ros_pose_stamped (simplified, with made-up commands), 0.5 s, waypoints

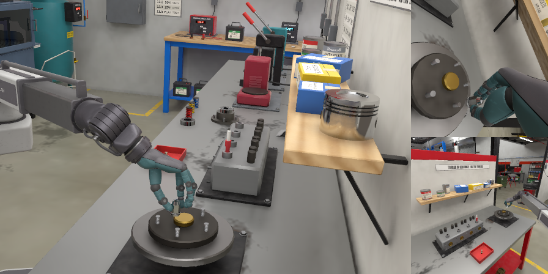R 240 -864 179, 2 -40 -92, 98 -19 10, 18, tips 16 35 122, 22 65 123, 4 72 123, -12 73 120, -28 75 107. Camera -241 -1651 660, 54 77 -33, 83 -56 6
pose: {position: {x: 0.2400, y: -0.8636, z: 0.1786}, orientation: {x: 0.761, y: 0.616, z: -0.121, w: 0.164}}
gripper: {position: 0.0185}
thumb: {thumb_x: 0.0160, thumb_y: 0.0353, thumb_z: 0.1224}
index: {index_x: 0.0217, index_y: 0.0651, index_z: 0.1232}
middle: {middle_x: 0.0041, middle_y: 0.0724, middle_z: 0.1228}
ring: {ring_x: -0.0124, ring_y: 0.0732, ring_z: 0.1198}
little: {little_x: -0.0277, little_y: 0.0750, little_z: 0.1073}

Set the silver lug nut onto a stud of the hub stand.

pose: {position: {x: 0.2408, y: -0.8657, z: 0.1671}, orientation: {x: 0.760, y: 0.616, z: -0.123, w: 0.166}}
gripper: {position: 0.0038}
thumb: {thumb_x: 0.0170, thumb_y: 0.0410, thumb_z: 0.1205}
index: {index_x: 0.0213, index_y: 0.0590, index_z: 0.1221}
ring: {ring_x: -0.0125, ring_y: 0.0731, ring_z: 0.1199}
